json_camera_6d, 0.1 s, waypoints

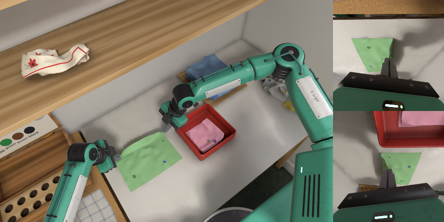R -4 77 975, -32 63 71, 65 69 -32, 1. L -197 185 916, 32 24 92, -45 -81 37, 2. Base. Camera 938, -7 -58 -81
{"right": {"position": [-0.004, 0.077, 0.975], "rotation": [0.693, -0.355, 0.627, 0.645, 0.694, -0.320], "gripper": 0.001}, "left": {"position": [-0.197, 0.185, 0.916], "rotation": [-0.834, 0.530, 0.156, -0.448, -0.814, 0.370], "gripper": 0.002}, "base": [0.000, 0.000, 0.000]}

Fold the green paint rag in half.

{"right": {"position": [0.013, 0.112, 0.970], "rotation": [0.650, -0.489, 0.582, 0.698, 0.688, -0.201], "gripper": 0.000}, "left": {"position": [-0.179, 0.218, 0.913], "rotation": [-0.913, 0.380, 0.148, -0.327, -0.899, 0.291], "gripper": 0.000}, "base": [0.000, 0.000, 0.000]}
